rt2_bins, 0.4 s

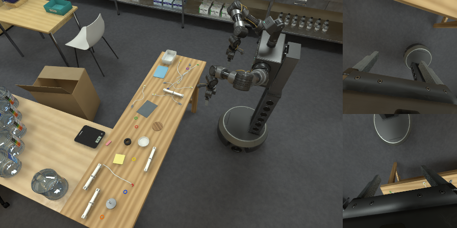R 315 34 277, 0 0 -100, 0 100 0, 110. L 379 448 238, 0 0 -100, 0 -100 0, 110. Base. Camera 218 1530 1563, 23 -52 -82, -93 -36 -4

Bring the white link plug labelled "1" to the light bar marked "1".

0 128 128 128 128 128 128 0 127 128 128 128 128 128 0 147 130 176
